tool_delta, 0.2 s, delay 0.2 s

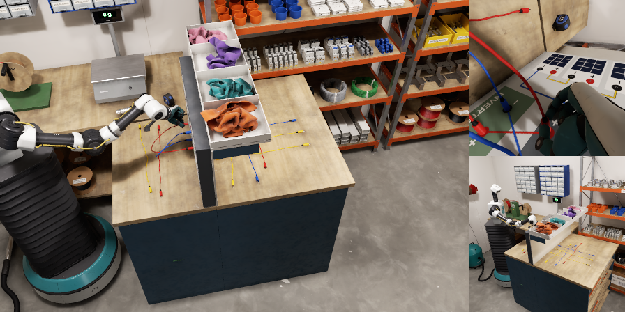R -283 1484 1586, 73 68 -2, -22 26 94, 2, tips 19 34 107, 19 57 109, 6 45 62, -10 43 56, -22 42 51. Base. Camera 1691, -2 73 68, 100 3 0

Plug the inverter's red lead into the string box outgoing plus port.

R497499503500500500499t502521487i504481487m500501500r500500500l500501499 B500500500
